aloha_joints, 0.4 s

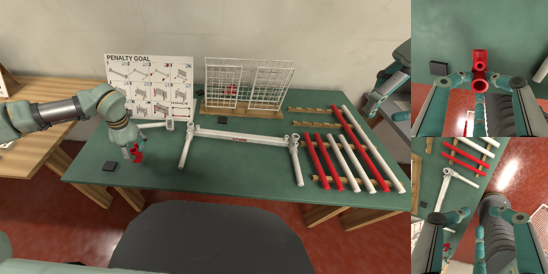R joints 130 59 -102 107 -113 134 6, 405 -330 384, 0 -1 -100, -99 10 0, 40, tips 0 -28 147, 25 14 147, -24 14 147. L joints 81 57 -92 108 -129 99 -29, 459 310 84, 0 1 -100, 63 -78 -1, 26, tips 0 21 146, 18 -10 146, -19 -11 146. Torso joints 307. Base. Head 5 49. Camera 103 7 609, 65 6 -76, 9 -100 0
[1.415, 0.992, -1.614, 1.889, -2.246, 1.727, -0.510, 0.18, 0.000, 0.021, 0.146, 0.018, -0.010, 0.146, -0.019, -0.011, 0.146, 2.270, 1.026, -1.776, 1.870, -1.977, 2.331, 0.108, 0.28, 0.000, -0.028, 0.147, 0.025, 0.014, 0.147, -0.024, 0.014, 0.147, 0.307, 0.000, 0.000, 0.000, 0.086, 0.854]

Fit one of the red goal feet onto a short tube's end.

[1.486, 0.950, -1.714, 1.955, -2.211, 1.675, -1.079, 0.08, 0.000, 0.013, 0.143, 0.008, -0.005, 0.142, -0.009, -0.005, 0.142, 2.270, 1.026, -1.776, 1.871, -1.977, 2.330, 0.108, 0.29, 0.000, -0.028, 0.147, 0.025, 0.014, 0.147, -0.024, 0.014, 0.147, 0.307, 0.000, 0.000, 0.000, 0.086, 0.854]
